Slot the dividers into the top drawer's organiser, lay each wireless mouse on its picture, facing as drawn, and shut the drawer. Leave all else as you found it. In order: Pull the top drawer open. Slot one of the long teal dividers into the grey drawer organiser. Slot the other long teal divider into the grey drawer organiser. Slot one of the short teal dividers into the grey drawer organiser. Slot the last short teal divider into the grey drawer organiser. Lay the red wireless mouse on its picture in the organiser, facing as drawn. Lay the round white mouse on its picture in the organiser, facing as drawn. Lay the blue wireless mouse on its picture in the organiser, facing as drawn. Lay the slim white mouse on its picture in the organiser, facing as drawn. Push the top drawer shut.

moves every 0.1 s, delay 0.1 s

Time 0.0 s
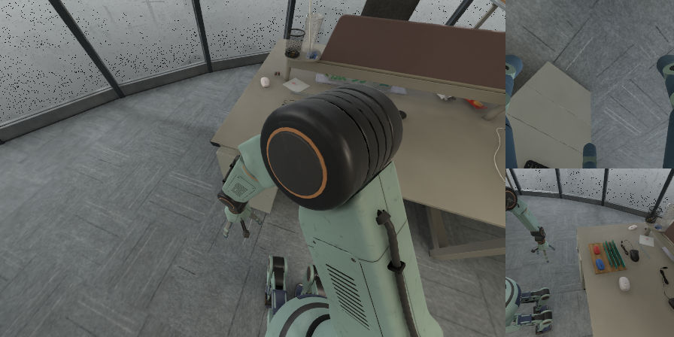C556 R493671302500600501401500517142t500418647i571541647m429541647e524531277 E509557

hold
B496501500
B485502500
B470504500
B457506500
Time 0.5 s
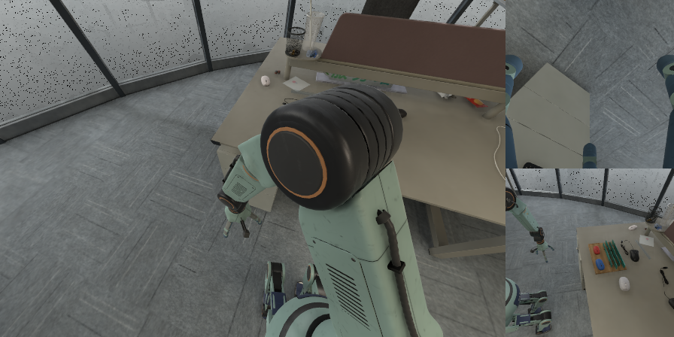C557 R493671301500600500401500517142t500418647i571541647m429541647e524531279 E509557

B448507499
B443508499
B442508499
B446508500
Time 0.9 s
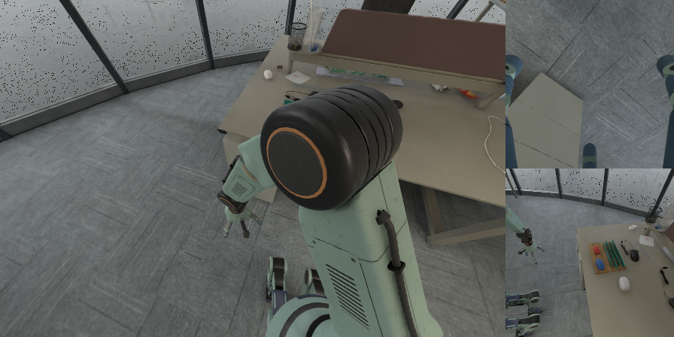C556 R493671302500600501401500517142t500418647i571541647m429541647e525531281 E509557

B455507500
B466505500
B481503499
hold
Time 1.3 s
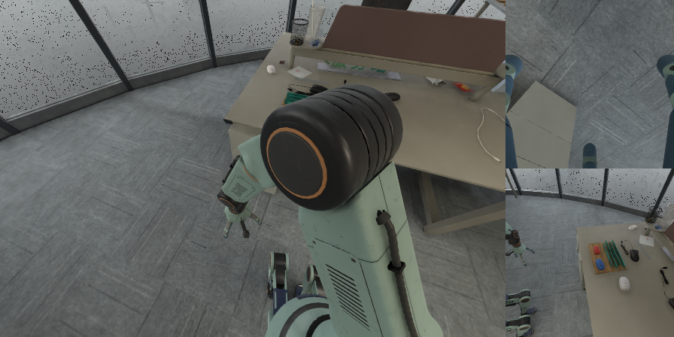C556 R493671302500600501401500517142t500418647i571541647m429541647e524531278 E509557

hold
hold
hold
hold
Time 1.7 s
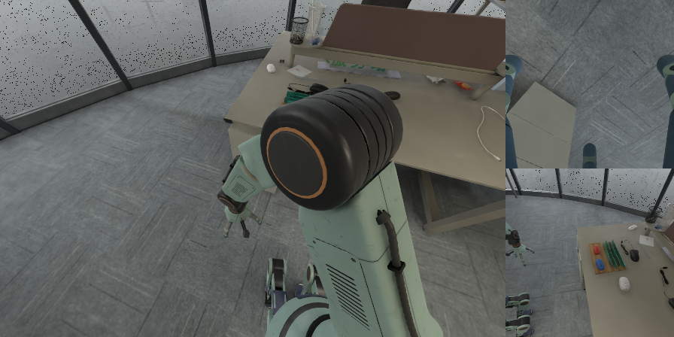C556 R493671302500600501401500517142t500418647i571541647m429541647e524531277 E509557

hold
hold
hold
R501501501499501500500
R503504503498502500500
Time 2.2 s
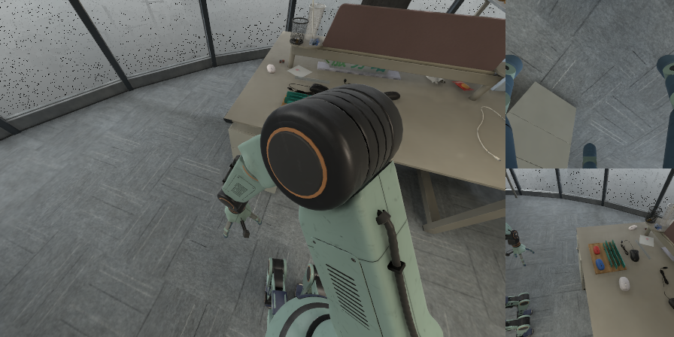C556 R493671302500600500402500517142t500418647i571541647m429541647e524531278 E509557

R505507505497503501500
R507509508496505502500
R509512511495507502500
R511514513494508503500
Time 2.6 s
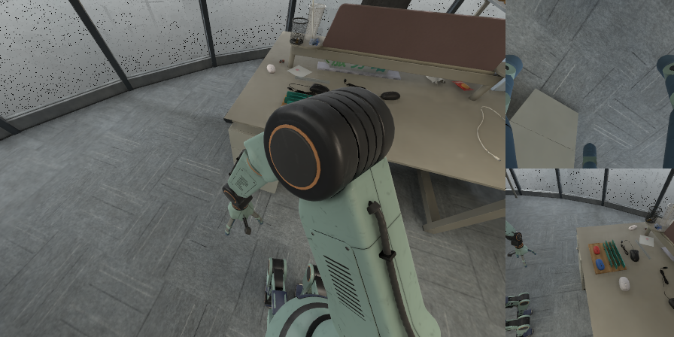C556 R497676305497600493403499526142t500418647i571541647m429541647e525535282 E509557

R511516516494509504500
R512518519494511506500
R513520523494512508500
R515521527495513510500
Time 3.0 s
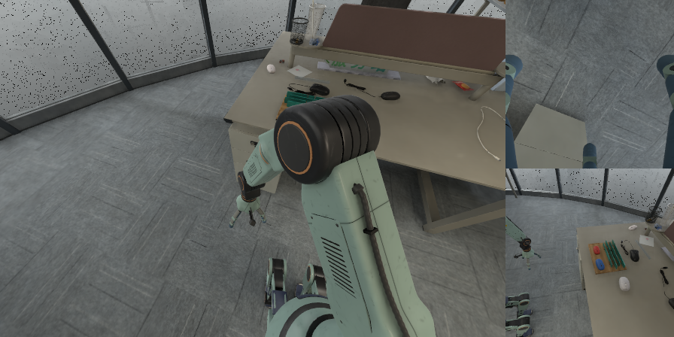C556 R502684314485598485410493542142t500418647i571541647m429541647e531543291 E509557

R517521531497514511500
R519521536500514512500
R522521541503515512500
R527521546505516512500
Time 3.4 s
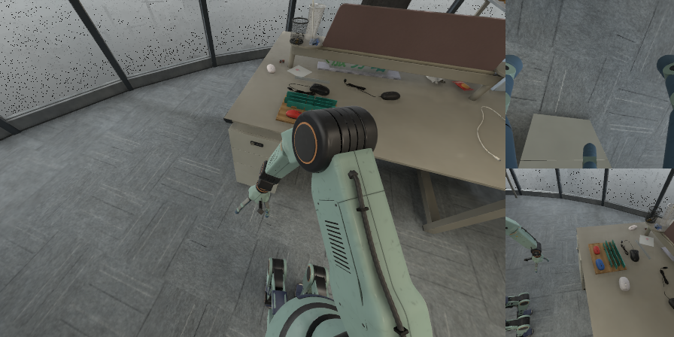C556 R509692328468594489421480558142t500418647i571541647m429541647e542554301 E509557

R532520548507516511500
R537518548510516510500
R542517547511516508500
R547515545512516505500
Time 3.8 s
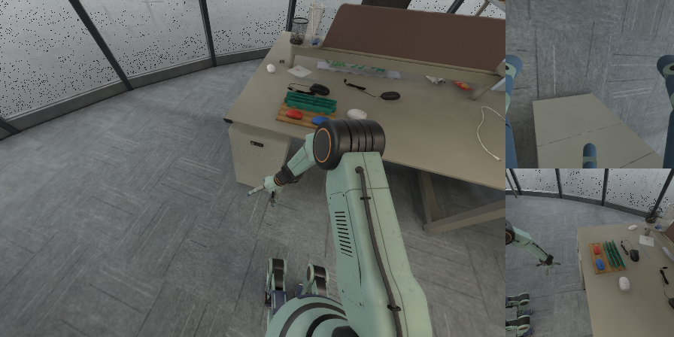C556 R525700349454588510441461571142t500418647i571541647m429541647e556566307 E509557

R549513542513515503500
R550512537512514502500
R548510531511512501500
R544508525510511499500
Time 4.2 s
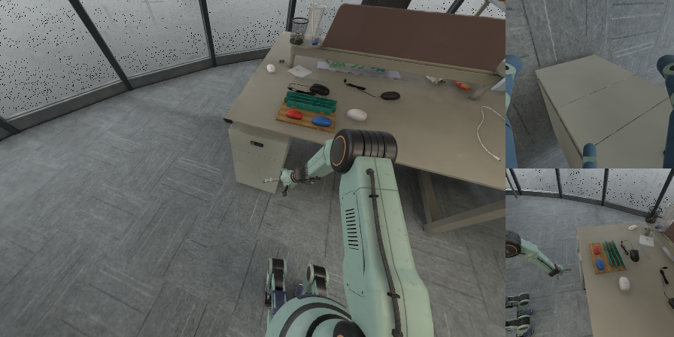C556 R547705365455583534457447573142t500418647i571541647m429541647e569575308 E509557

R536506519508509498500
R528505513506507499500
R519503509504505499500
R509501504
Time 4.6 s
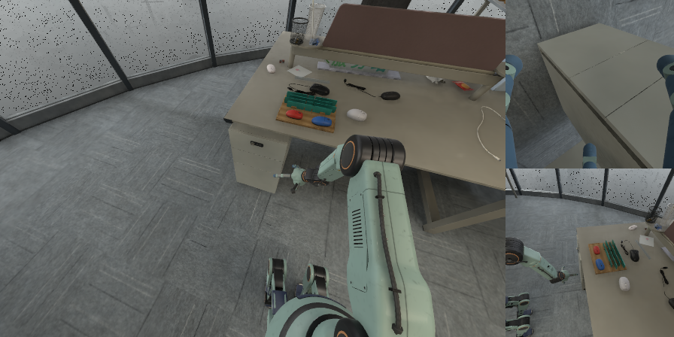C556 R559707372461580545464441573142t500418647i571541647m429541647e575579308 E509557

hold
R500500500
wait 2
R498503520500499500500t500512500i490494500m510494500
R497507539
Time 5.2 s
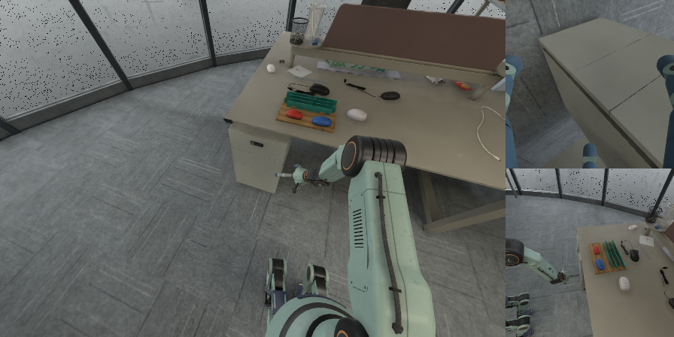C556 R560707373462580546464441573142t500418647i570541647m430541647e575581309 E509557

R498507543500499500500t500511499i491495499m509495499
R498505537t500507499i491495499m509495499
R499504533t500506500i496498500m504498500
R499505529t500505500i496497500m504497500
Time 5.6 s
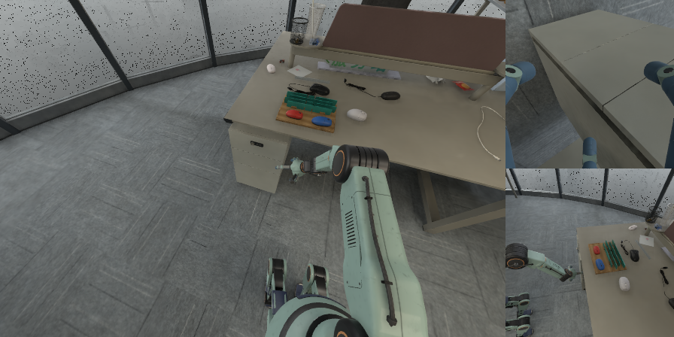C556 R559710392461580545463441572114t500434646i556532646m444532646e573593310 E509557

R500503518t500502500i498499500m502499500
Rt500501502i488493501m512493501
Rt500501500i498499500m502499500
Rt500503500i495497500m505497500
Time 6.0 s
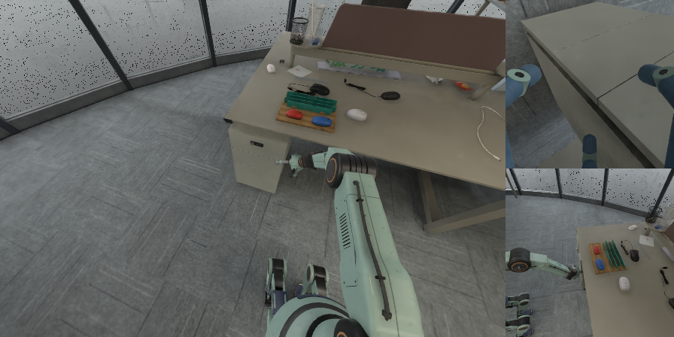C556 R559711397461580545463441572104t500436647i550529647m450529647e572597310 E509557

Rt500514499i486492499m514492499
Rt500501500i503502500m498502500
R499500501
Rm490506500
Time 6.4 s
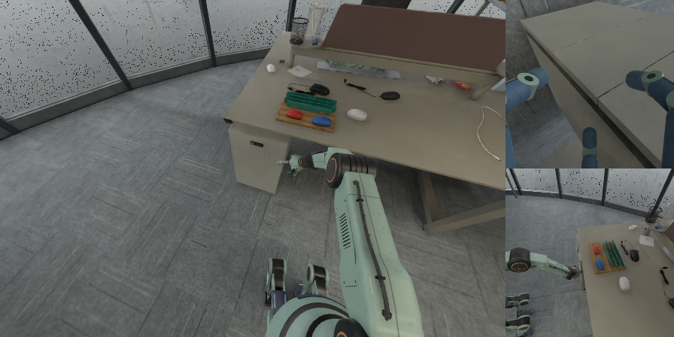C556 R559711397461580546463441572092t500443647i546526647m454526647e572597310 E509557

hold
hold
R490499502
R480498503500499500500
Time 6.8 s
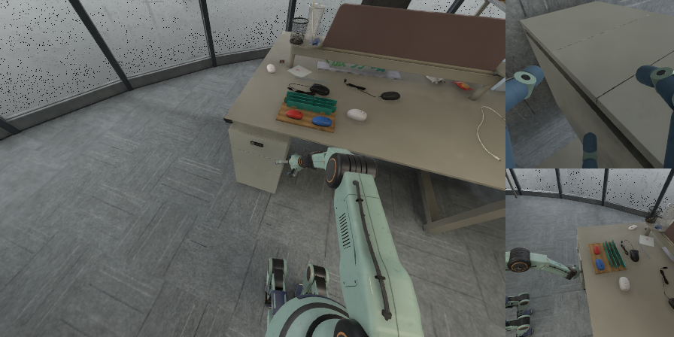C556 R557711397461580546463441572106t500439647i553531647m447531647e571597310 E509557

R480498504
R486499504
R487500504
R489500503
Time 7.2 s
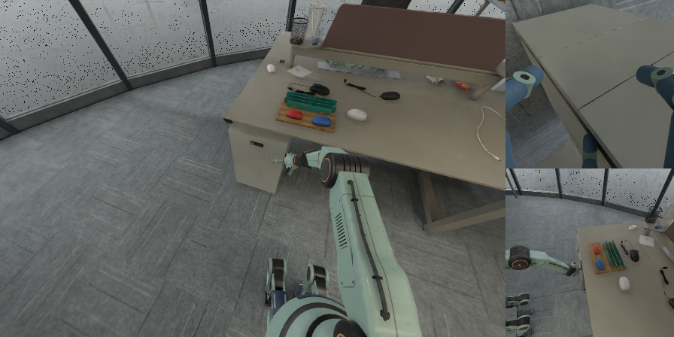C556 R551710399461580545463441572106t500439647i553531647m447531647e567598311 E509557

R491500498
R494500492
R495500490m503501500
R496500488m504501500
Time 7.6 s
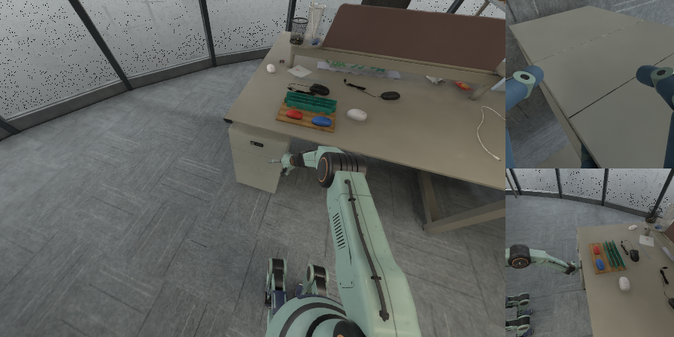C556 R548710397461580546463441572108t500439647i553531647m443531646e566595311 E509557

R494500481499499500500m507499500
R491498473m511497501
R489498467499498499500m515493502
R489497466499498499500m515493502
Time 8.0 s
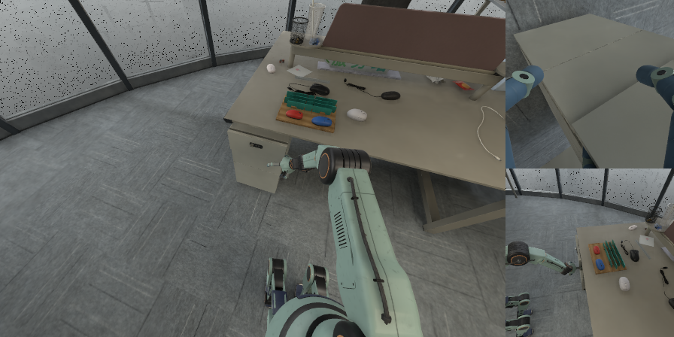C556 R544710387460581543462442572110t500439647i553531647m442533646e565588311 E509557

R489498464498497499500m513495501
R489498461497495499500
R488496456496493499500m511496501
R487495452496493500500
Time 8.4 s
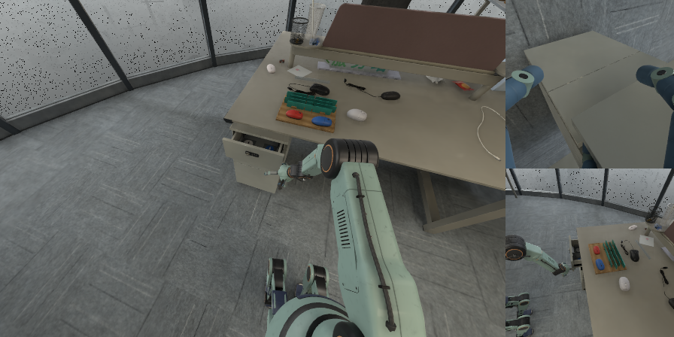C557 R539709370458583538457446572107t500439647i553531647m446531646e563579310 E509557

R486495450495492500500m510497500
R487495451495492499500m510497500
R488495451495492499500
R487495451495492500500m508498500
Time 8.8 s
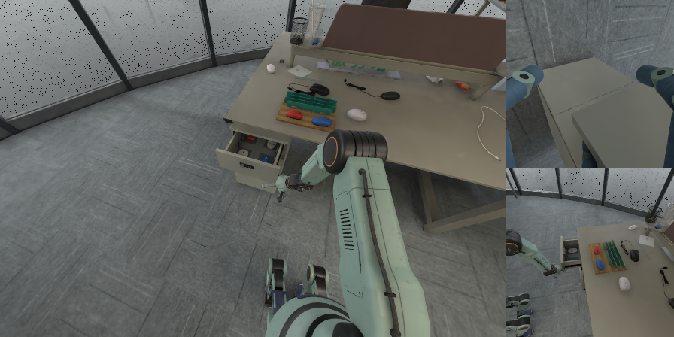C557 R534708352456585528449450570105t500439647i553531647m449530647e561571308 E509557

R487495451495492500500m507497500
R487495451495492500500
R488495452495492500500
R488496455496493500500m506498500
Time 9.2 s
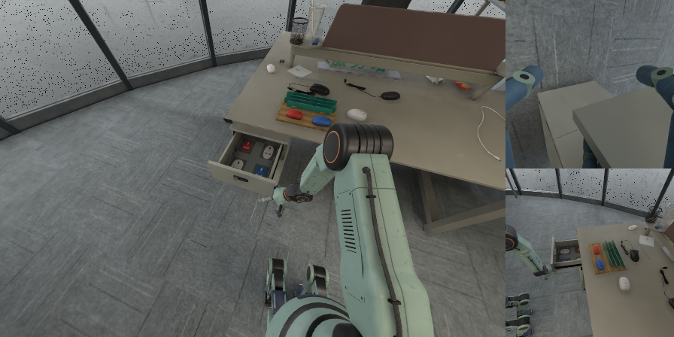C557 R528706331453587517442455568106t500439647i553531647m448531647e558566306 E509557

R491497467497495500500
R494498478498497500500
R496499484499498500500m504498500
R496499485499498500500m502498500
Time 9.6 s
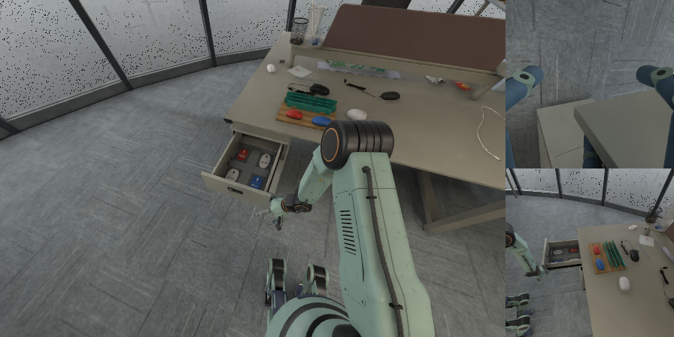C556 R524705318452587511437458565104t500439647i553531647m451530647e556564306 E509557

R495499484499498500500m503498500
R495499485499499500500m504497500
R497500490499499500500
hold
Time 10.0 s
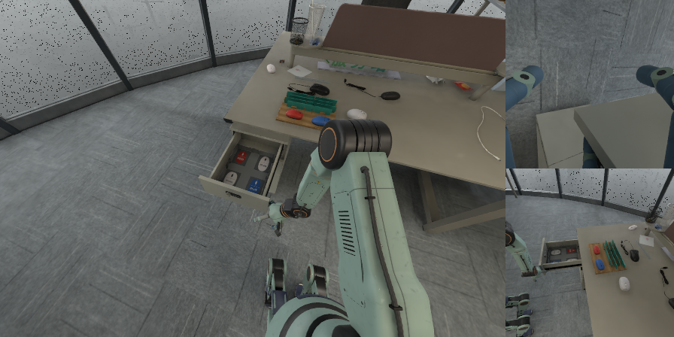C556 R522704312452587508436459565106t500439647i553531647m448531646e555563306 E509557

hold
R512496500t500506500i496498500m503498501
R522490500t500512499i491495499m501499500
R523475502i491495499m499499500
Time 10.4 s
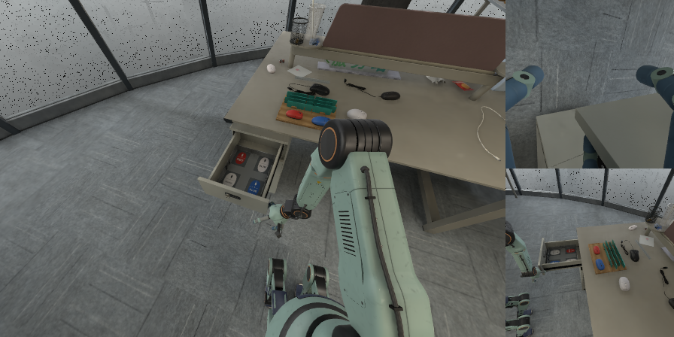C556 R527702311452587508435459564098t500445647i550529647m450530647e559561305 E509557

R518461503t500507500i490494500m498500500
R515453503t500504500i489494500
R515451504t500503500i489494500
R517452506t500509500i490494500
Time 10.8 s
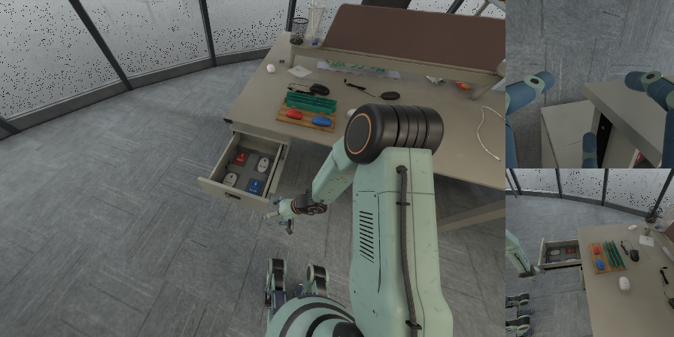C556 R534686312452588508435459564086t500452647i539523646m448530647e564543295 E509557

R519456509499501500500t500511500i490494500
R524460514497509499500t500512500i490494500
R530462519494518497500t500512500i490494500
R535467525492525495500t500512500i490494500
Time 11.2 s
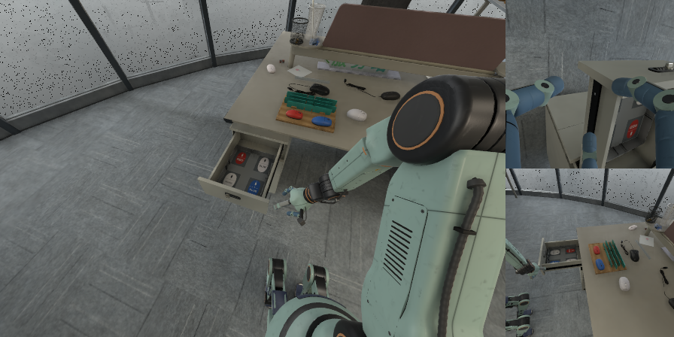C556 R545665318455589511444463574066t500466647i526515647m448530647e567528282 E509557

R539470530491529494500t500512500i490494500
R542473533490532494500t500512500i496497500
R543476533490532494500t500505500i495497500
R544475534490532493500t500505500
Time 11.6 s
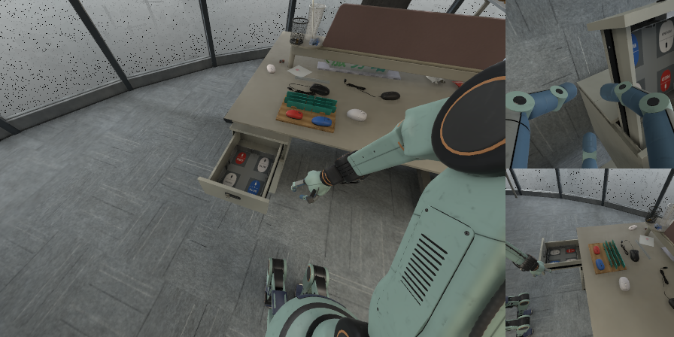C556 R561655329467593515475476594051t500479647i518510647m448530647e569523275 E509557

R544475535490532493500t500503499i495497498m506497500
R543476534490532493500t500512495i485492492m518490499
R543476534490532493500t500501500i499500500m508496500
R544476535491533493500m510494500
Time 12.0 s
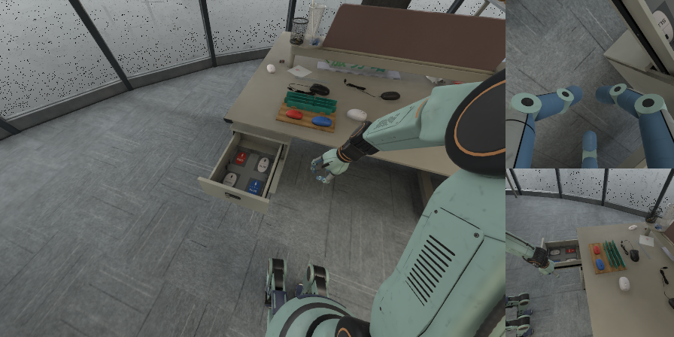C556 R580644344483598512519491598032t500487644i509505643m458524647e572524276 E509557

R544476535491533492500m510494500
R543476535490532493500
R541477533491530493500m511494500
R527486521495520495500m511494500
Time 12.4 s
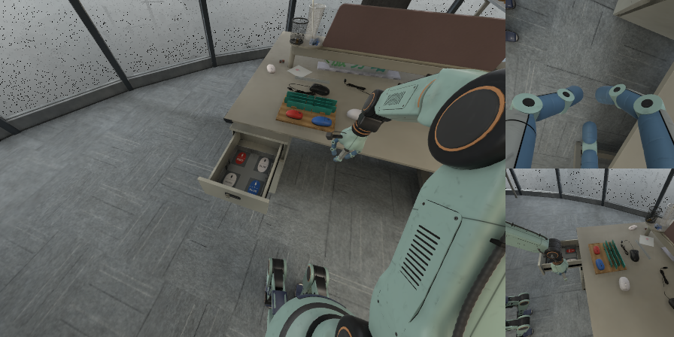C556 R600633358497600503562500579031t500483646i514508646m468518647e576534285 E509557

Rm511494500
Rm511494500
Rt500503499i497498499m506497499
Rt500512495i486492492m513493493
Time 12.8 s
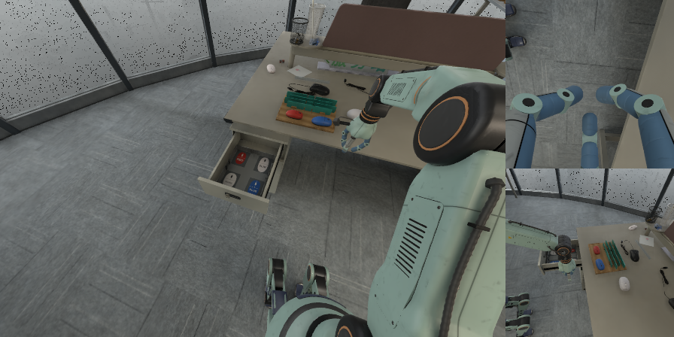C556 R605631362500600500571500571021t500483646i514508646m480512647e577535286 E509557

Rt500500501i501500500m504497500
R500499500t500502499i497498498m505497498 B502499501
Rt500493502i508504504m498501503 B508495505
Rt500496501 B516491511
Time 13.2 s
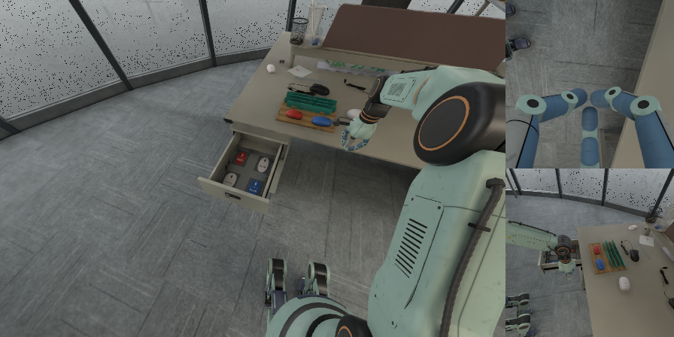C556 R605630362500600500571499571010t500487645i509505644m487508645e578535287 E509557

B525486517
B534481523
B540477528
B546474532
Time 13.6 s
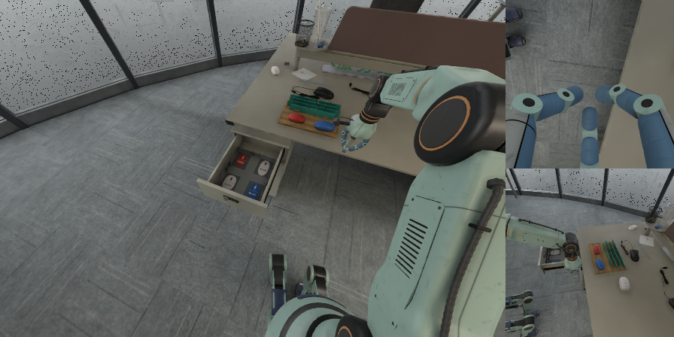C556 R605630362500600501571499571017t500483646i514508646m485509646e578535289 E509557

B551472535
B556469539
B558468540
B560468541
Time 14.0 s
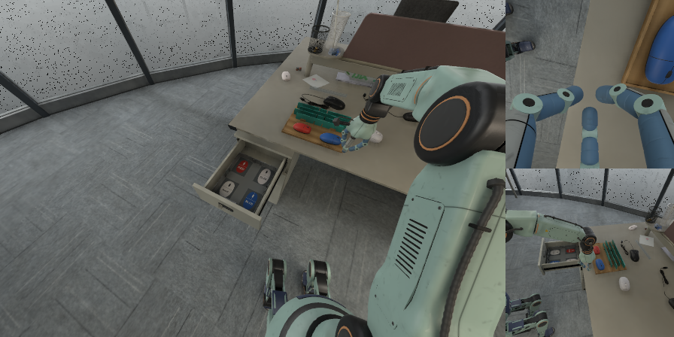C557 R604631361500600500571500571017t500483646i514508646m485509646e578535289 E509557

B561467542
B559468541
B557469539
B553471537
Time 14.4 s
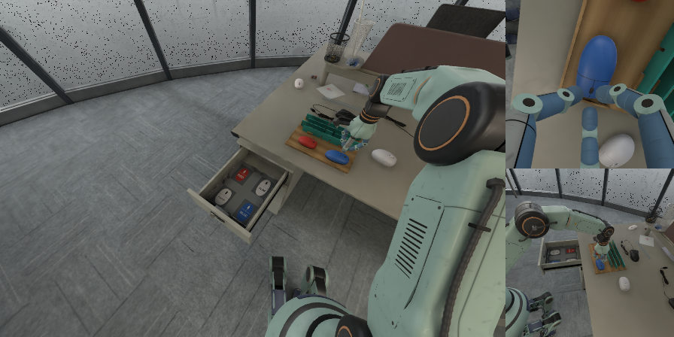C556 R604631362500600500571500571017t500483646i514508646m485509646e577535286 E509557

B548473534
B543476530
B537479525
B529483520
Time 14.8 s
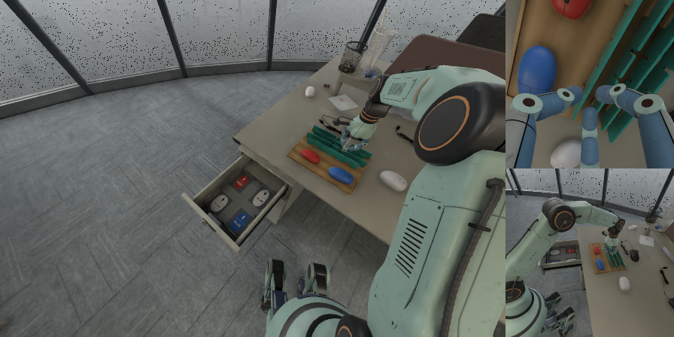C557 R604631361500600500571500571017t500483646i514508646m485509646e577535286 E509557

B520488514
R498498498500500500500 B511493508
R499499499
hold
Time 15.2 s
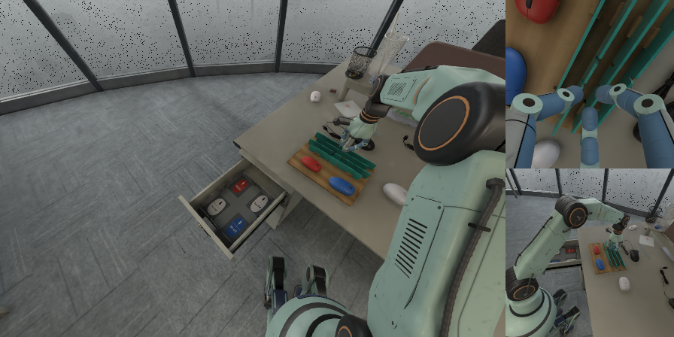C557 R604631361500600500571500571017t500483646i514508646m485509646e577535286 E509557

hold
hold
hold
hold
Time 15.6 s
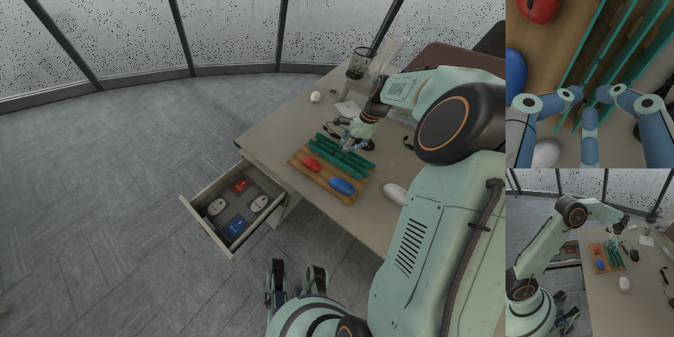C556 R605631361500600500571500571017t500483646i514508646m485509646e577535286 E509557

hold
R498511502
R496521504500499500500
R495524504
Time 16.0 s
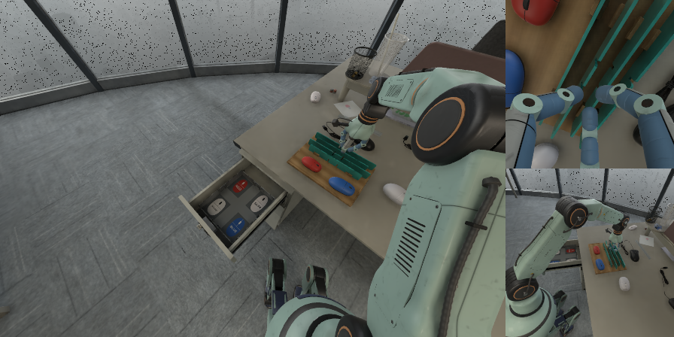C556 R603636363500600500570500571017t500483646i514508646m485509646e577537288 E509557

R496521503
R498518501
R499514501
R500512500
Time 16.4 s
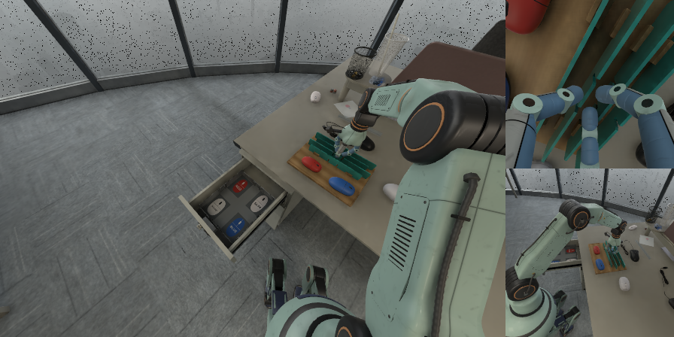C556 R603643363500600500570500571017t500483646i514508646m485509646e577541291 E509557

R500512500
R500507500
hold
R500500499
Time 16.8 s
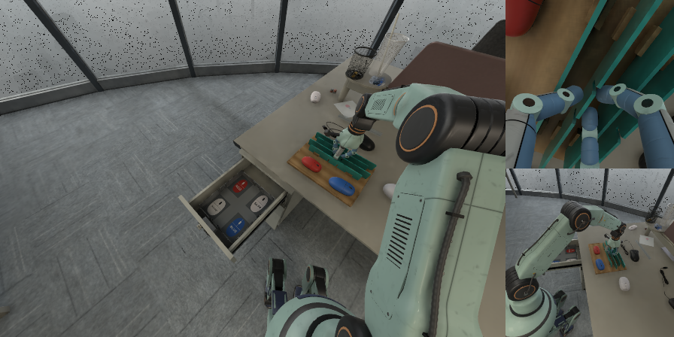C556 R603646363500600500570500571017t500483646i514508646m485509646e578542292 E509557

hold
R500500500
Rt500505500i496498500m504498500
hold
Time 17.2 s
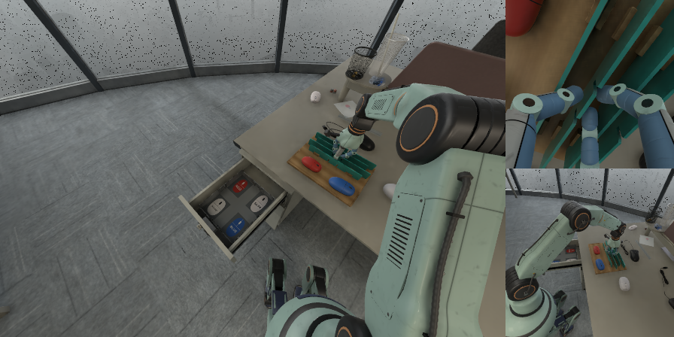C556 R603646363500600500570500571016t500484646i514508646m486508646e578542291 E509557

Rt500505500i496498500m504498500
Rt500505500i496498500m504497500
Rt500499500i496497500m504497500
Rt500499500i500499500m504497500
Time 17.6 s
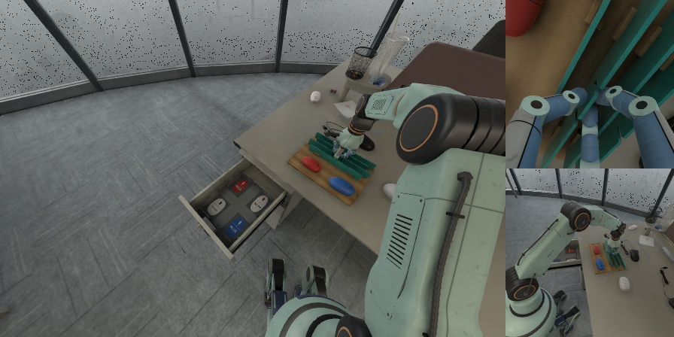C556 R603646363500600500570500571007t500488647i510506647m490506647e578542292 E509557

Ri501500499m505497499
Rm505497500
Rt500506497i492496496m507496496
Rt500516492i480489488m518489487
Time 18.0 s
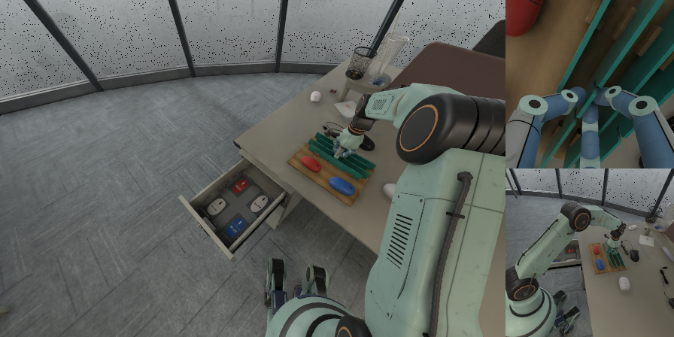C556 R603646363500600500570500571003t500488647i508505645m495504647e578542291 E509557

Rt500525485i471483478m526484476
Rt500525483i471483475m528483473
R500499500t500525483m528483473
R500493500
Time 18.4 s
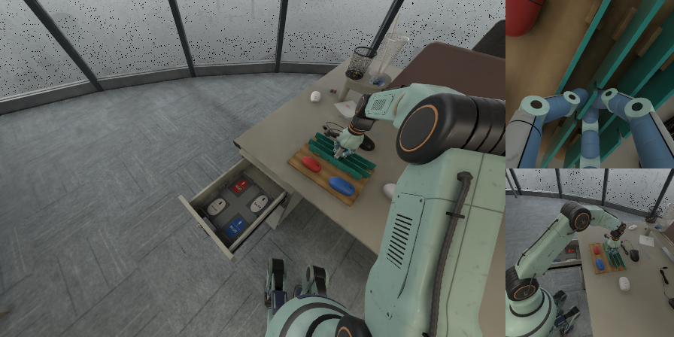C556 R603646363500600500570500571000t500490646i505504645m495504646e578542291 E509557

R500485500m528483474
R500477500t500524484
R500472500500499500500
R496467499500498500500
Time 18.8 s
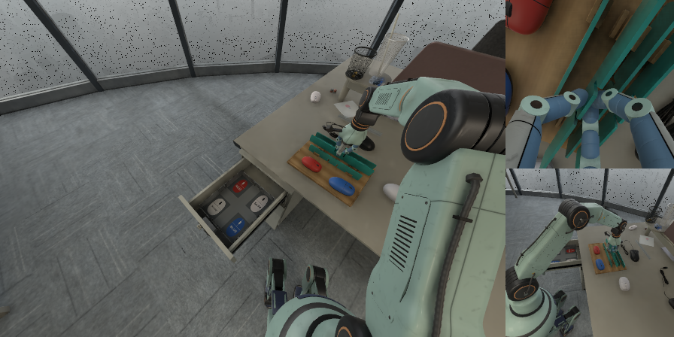C556 R602635363500600500569500572000t500490646i505504645m495504646e577538289 E509557

R488467497500496500500
R468479491500489500500
R450492485500482501500
R442500483499479501500
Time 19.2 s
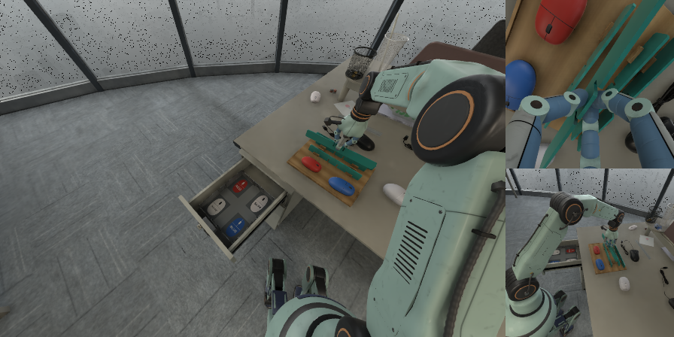C556 R590628360500600500557500582000t500490646i505504645m495504646e571530283 E509557

R440501482499478501500
R438502482500478501500
R439501481500478501500
R440501482500478501500
